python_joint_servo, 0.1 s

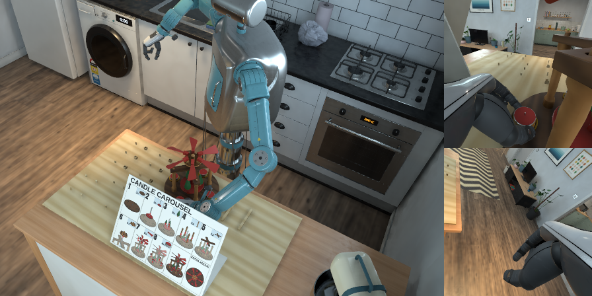R joints 76 83 -77 141 55 -72 63, 367 -300 1202, -1 -1 -100, 100 0 -1, 10, tips 15 29 125, 15 65 125, 7 44 74. L joints -5 60 -25 66 -34 48 124, 333 407 944, -5 -70 -71, -99 11 -3, 20, tips 17 -22 124, 15 -70 125, 7 -44 63. Torso joints 508. Base. Camera 476 1395 2264, -21 -68 -70, -97 22 8
right.servo_j([1.327, 1.442, -1.344, 2.465, 0.955, -1.259, 1.107])
right.gripper.move(0.010)
right.move_thumb(0.015, 0.029, 0.125)
right.move_index(0.015, 0.065, 0.125)
right.move_middle(0.007, 0.044, 0.074)
left.servo_j([-0.084, 1.051, -0.428, 1.160, -0.590, 0.838, 2.164])
left.gripper.move(0.020)
left.move_thumb(0.017, -0.022, 0.124)
left.move_index(0.015, -0.070, 0.125)
left.move_middle(0.007, -0.044, 0.063)
torso.move(0.508)
base.move(0.000, 0.000, 0.000)

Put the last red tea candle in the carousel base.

left.servo_j([-0.084, 1.049, -0.429, 1.158, -0.591, 0.837, 2.162])
left.gripper.move(0.017)
left.move_thumb(0.016, -0.022, 0.124)
left.move_index(0.015, -0.069, 0.125)
left.move_middle(0.007, -0.045, 0.063)
